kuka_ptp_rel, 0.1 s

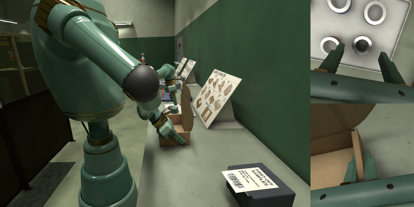R joints 58 26 -118 102 23 -86 139, 405 -104 29, 69 2 -72, 3 -100 0, 9. L joints 7 6 5 106 49 -124 41, 412 299 80, 21 1 -98, 2 -100 -1, 66. Torso joints 481. Base. Camera 314 -765 419, -3 95 -31, 100 2 -3

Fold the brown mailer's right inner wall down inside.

R: PTP_REL {A1 0.00, A2 -0.11, A3 0.03, A4 -0.09, A5 0.11, A6 -0.03, A7 -0.05}
R: GRIP(0.0)
L: PTP_REL {A1 0.04, A2 0.08, A3 0.05, A4 -0.14, A5 0.06, A6 0.10, A7 -0.09}
